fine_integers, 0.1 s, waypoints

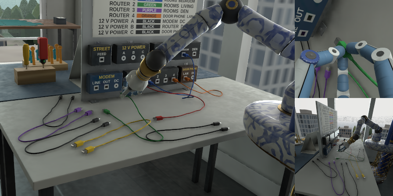R 527 482 881, 69 17 -71, -68 -18 -71, 7, tips 0 -7 145, 13 5 146, -13 5 146. Base. Camera -709 979 1315, 85 -41 -32, -41 -91 7
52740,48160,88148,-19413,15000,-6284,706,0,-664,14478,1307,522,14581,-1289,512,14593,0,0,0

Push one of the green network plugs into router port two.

52695,47979,88363,-19498,14942,-6269,0,0,-319,14291,86,96,13954,87,104,13904,8,-17,0
